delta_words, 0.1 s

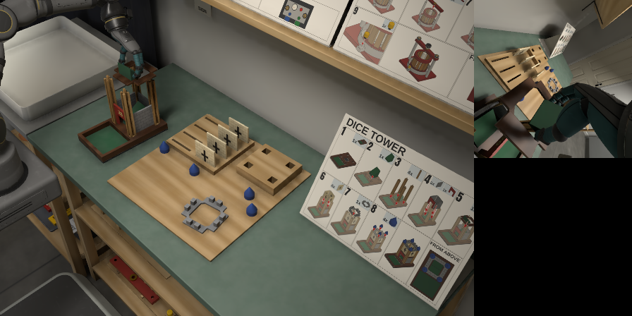R -311 874 1320, -16 97 -17, 73 1 -68, 51, tips 12 6 105, 20 69 106, 5 69 105. Base. Camera 1119, 0 68 73, 100 0 0

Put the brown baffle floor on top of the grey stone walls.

R left 26 down 14 away 20 tipnear 1 cw 5 close 15t500520498i500491499m500489498 B500500500
